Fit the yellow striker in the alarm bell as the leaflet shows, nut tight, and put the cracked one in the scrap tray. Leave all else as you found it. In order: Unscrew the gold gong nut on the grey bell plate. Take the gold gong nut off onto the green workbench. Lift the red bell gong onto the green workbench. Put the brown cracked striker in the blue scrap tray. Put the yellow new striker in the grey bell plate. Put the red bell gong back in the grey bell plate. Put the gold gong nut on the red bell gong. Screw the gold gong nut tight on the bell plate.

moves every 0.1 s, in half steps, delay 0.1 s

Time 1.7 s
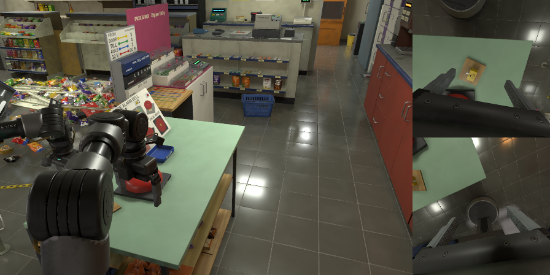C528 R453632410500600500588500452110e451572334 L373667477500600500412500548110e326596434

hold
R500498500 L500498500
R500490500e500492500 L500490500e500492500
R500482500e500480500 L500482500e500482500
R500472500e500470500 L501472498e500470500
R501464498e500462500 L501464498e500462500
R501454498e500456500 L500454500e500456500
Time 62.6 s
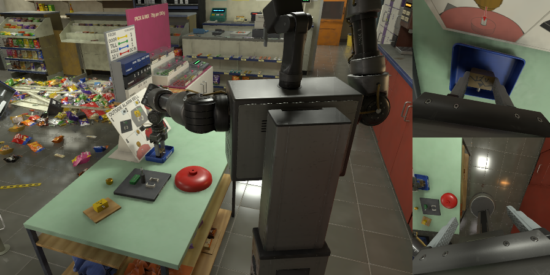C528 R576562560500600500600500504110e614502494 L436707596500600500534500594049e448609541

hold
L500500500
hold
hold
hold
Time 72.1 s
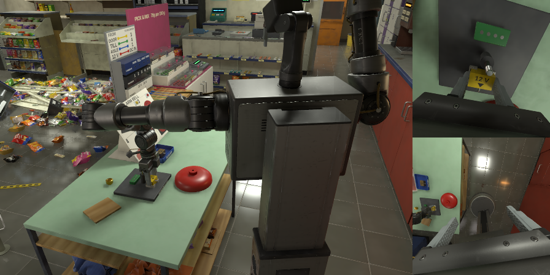C528 R576562559500600500600500504110e614502494 L436705529501600500529500596049e405605486

L501500498500500500517
hold
hold
L500500500
hold
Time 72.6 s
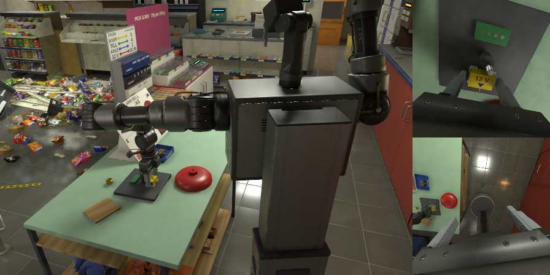C528 R576562559500600500600500504110e614502494 L436705529501600500529500596066e405605486

hold
L500488500
L503474499500500500488
L516456504
L536444509
L567450516
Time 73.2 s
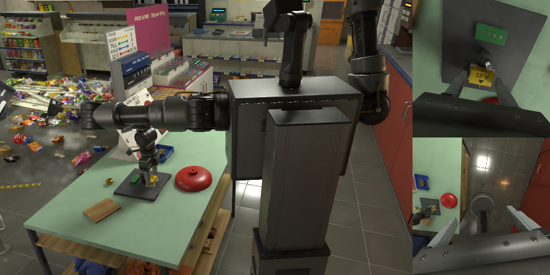C528 R576562559500600500600500504110e614502494 L436700529501600500529500596055e405603485

L591462520
L606478524e536500593
L611486527e547482610
L610492524e557474616
L609492521e567474614
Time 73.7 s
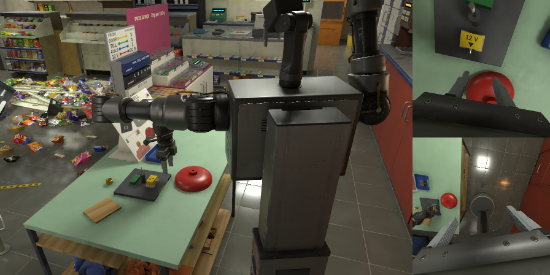C528 R576562559500600500600500504110e614502494 L460692535501600500529500596054e414600508

L600494521e570480602
L588494518e565484586
L564496512
L541496509
L519498503
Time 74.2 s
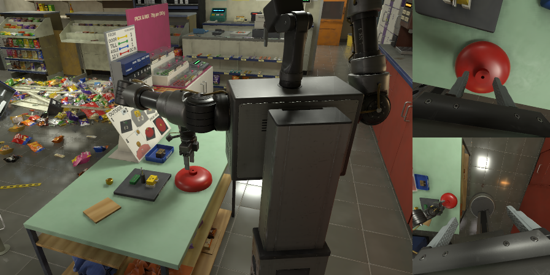C528 R576562559500600500600500504110e614502494 L480690539501600500529500596054e426597525

hold
hold
hold
hold
L500514500
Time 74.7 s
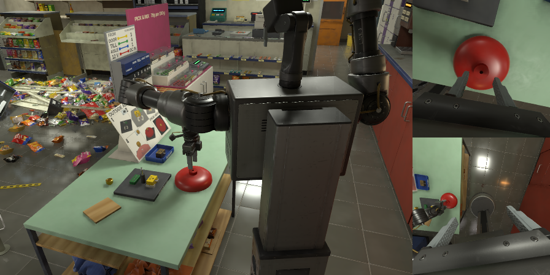C528 R576562559500600500600500504110e614502494 L483690539501600500529500596054e428597527

L499528502
L498542499501500503500
L498548499
L500538500
L502524501500500500460
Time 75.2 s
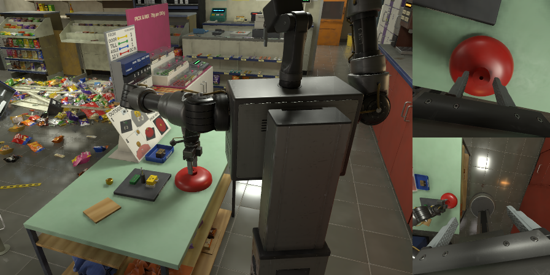C528 R576562559500600500600500504110e614502494 L482699539500600500529500596054e429602528

L500510500500500500460
L500504500500500500460
L500500500501500498460
L500500500501500498490
L500500500500500500490
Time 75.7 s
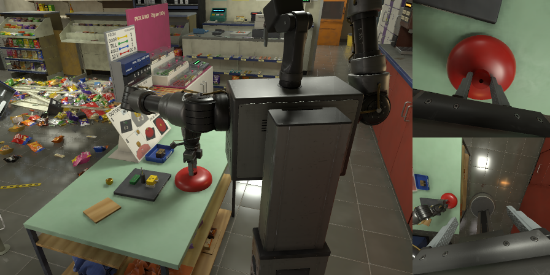C528 R576562559500600500600500504110e614502494 L482701539500600500529500596039e429605528

L500500500500500500490
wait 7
L498488499
L498472499
L497442501
L493414501e490428497
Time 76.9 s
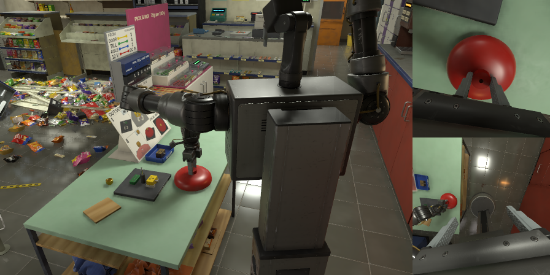C528 R576562560500600500600500504110e614502494 L482698539500600500529500596039e429604527

Re498498499 L477392496e477404480
Re500498496 L455390494502500501500e460408456
L428406490e442420427
L406430488e436442408
L390456485e434470396
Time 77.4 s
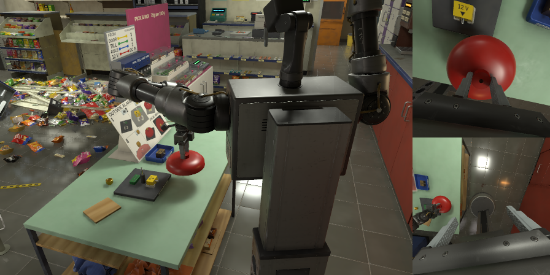C528 R576562559500600500600500504110e614502493 L472676538500600500530500596039e421585520

L385476485e437498390
L382488486e447510393
L385496485e454518397
L385502485e466520408
L388512484e475524420
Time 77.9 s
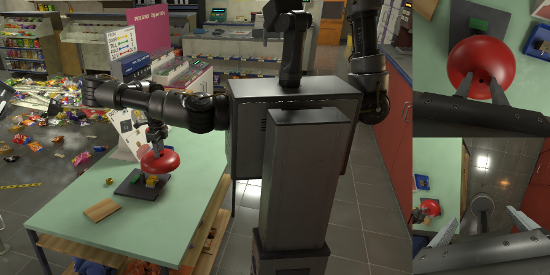C528 R576562559500600500600500504110e614501493 L443673535501600500530500595039e407584494

L404528488
L423542490
L455540496
L483530498
L502512501
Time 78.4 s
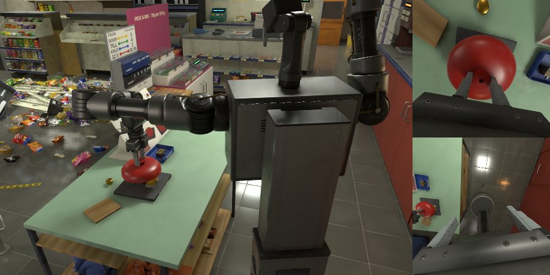C528 R575562559500600500600500504110e614502493 L424682532500600500529500596039e403590480

L504500500
hold
hold
hold
hold
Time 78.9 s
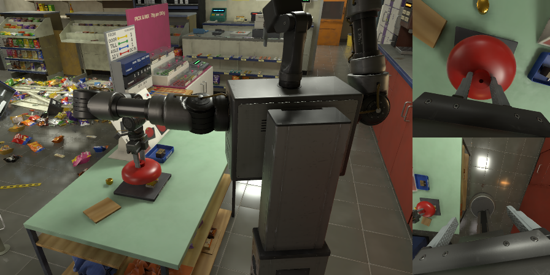C528 R576562559500600500600500504110e614502493 L424684532500600500529500596039e403590481

hold
L504492500
hold
L503492499
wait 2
L503494499
L504496497
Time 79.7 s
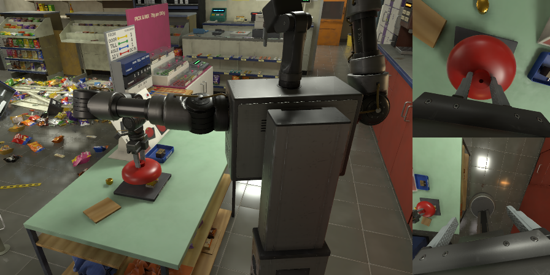C528 R576562559500600500600500504110e614502493 L424684532500600500529500596039e403590481

L504500497
L501502498
L501504498
L501504498
L503504499
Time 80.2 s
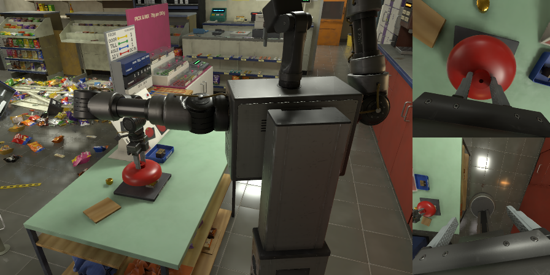C528 R576562559500600500600500504110e614502493 L425686532500600500529500596039e403591482

L502504501
L503504499
L501504498
L501504498
L503506499
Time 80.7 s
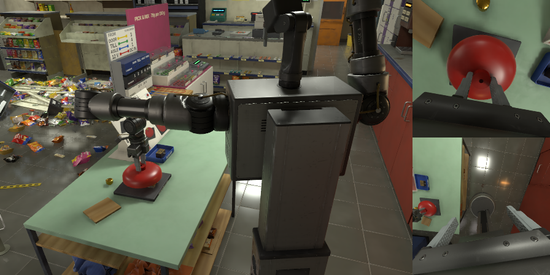C528 R576562559500600500600500504110e614502493 L424689532500600500529500596039e403592482

L503506499
L503504499
L500504500
L501504498
L501506498
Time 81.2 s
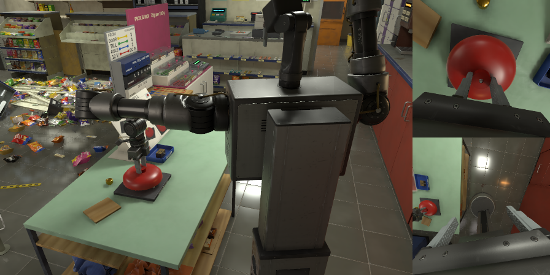C528 R576562559500600500600500504110e614502493 L424691532500600500529500596039e403592483

L503504499
L503504499
L503504499
Re500498500 L501504498e500512500
L501504498e500512500
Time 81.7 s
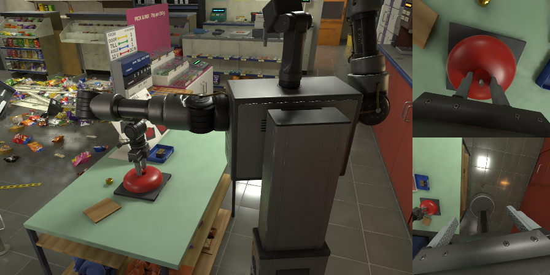C528 R576562559500600500600500504110e614502493 L425694532500600500529500596039e404593484

L501506498e500508500
L500494500
hold
hold
L503494499
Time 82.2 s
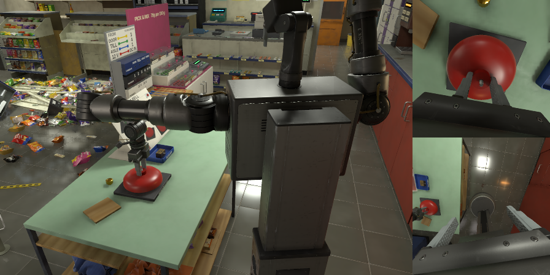C528 R576562560500600500600500504110e614502493 L424694532500600500529500596039e404594484

L503494499
hold
L502500501500500500515
hold
hold
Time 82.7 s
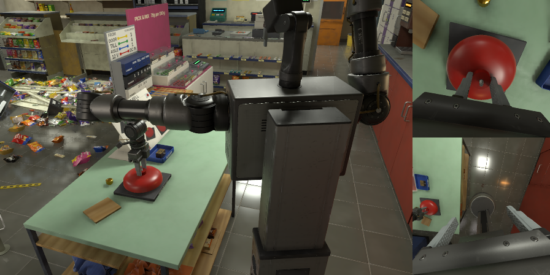C528 R576562559500600500600500504110e614502493 L425694532500600500529500596043e404594484

hold
L501500498
hold
hold
hold
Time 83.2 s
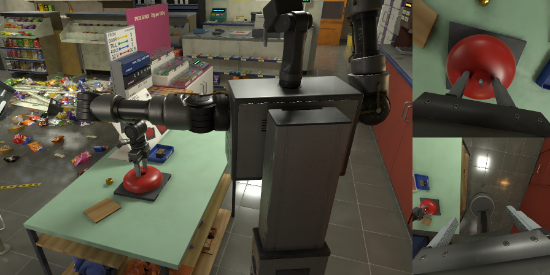C528 R576562559500600500600500504110e614502493 L425694532500600500529500596054e404594484

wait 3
L498500499
hold
hold
L500500500
hold
hold
L500488500
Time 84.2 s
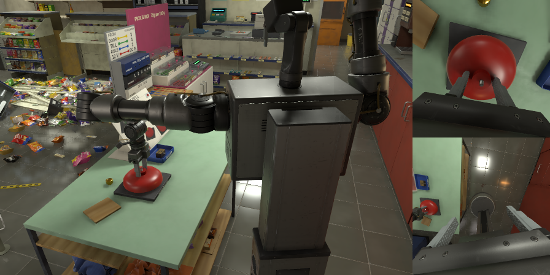C528 R576562559500600500600500504110e614502493 L425694532500600500529500596054e404594484

L500474500500498500493
L493454501500488500500
L481446501500474500500
L451464505500446500500
L423496508498422499500
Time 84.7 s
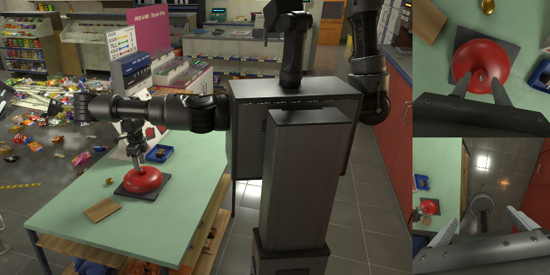C528 R576562559500600500600500504110e614502493 L422686532500600501518499598047e403593481

L401526510498408499500
L398540512500408500500
L398548511500412500500
L401548510499418502500
L411542508499432502500e510510535
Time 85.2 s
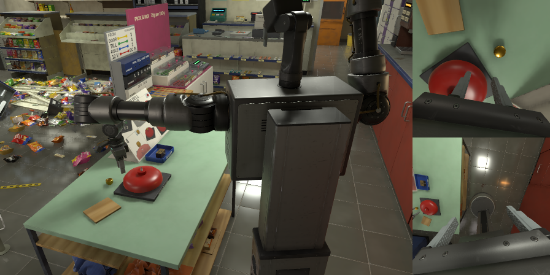C528 R576562559500600500600500504110e614502493 L399693535501600500446501584047e403595481

L427536508501448503500
L446526507501466503500
L467516502501480503500
L485506503
hold
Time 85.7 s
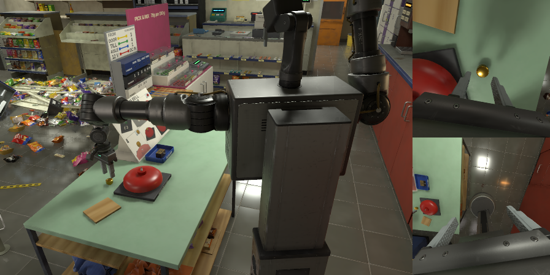C528 R576562559500600500600500504110e614502493 L384700536500600500420500561047e405598488

L500500500500500500500
hold
hold
L500508500
L500516500
L501532498
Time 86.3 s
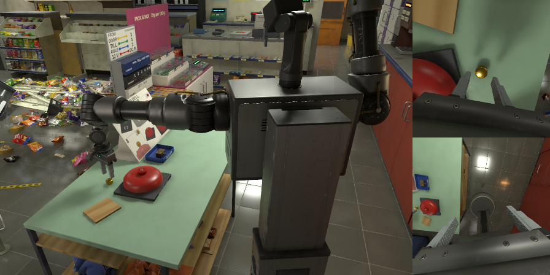C528 R576562559500600500600500504110e614502493 L384701536500600500420500560047e405598489

L501542498
L500542500
L498532499
L500520500
L501512498500500500473
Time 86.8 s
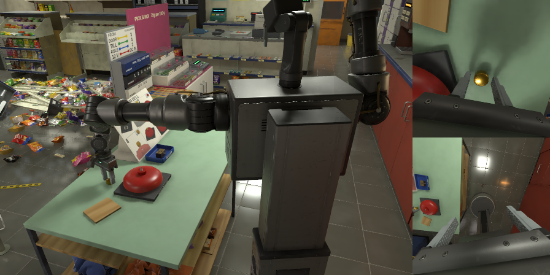C528 R576562559500600500600500504110e614502493 L384709536500600500420500560047e407603492

hold
L500502500
hold
hold
hold
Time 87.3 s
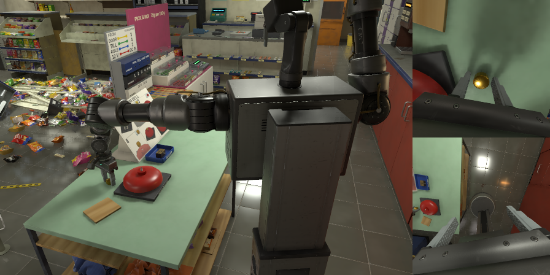C528 R576562559500600500600500504110e614502493 L384711536500600500420500560047e407604493

hold
hold
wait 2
L501488498500498500500
L505474498500492500500
L519452499500478500500
